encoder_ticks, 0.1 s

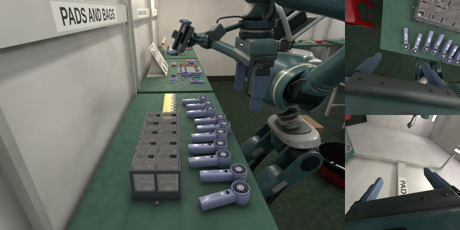R joints 112 34 -91 103 17 2 -21, 482 80 1261, 31 94 12, -43 2 90, 110. L joints 9 136 0 88 136 -101 -2, 326 465 1181, 0 0 -100, 0 -100 0, 110. Torso joints 320. Base. Camera 483 903 1351, 2 -89 -45, -100 -1 -2
3317,2440,1016,3222,2237,2070,1812,110,2152,3600,2047,3047,3597,904,2031,110,320,0,0,2048

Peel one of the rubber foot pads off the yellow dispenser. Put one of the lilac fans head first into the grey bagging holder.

3270,2491,1043,3277,2369,1889,1973,110,2152,3600,2046,3048,3597,905,2031,110,320,0,0,2048
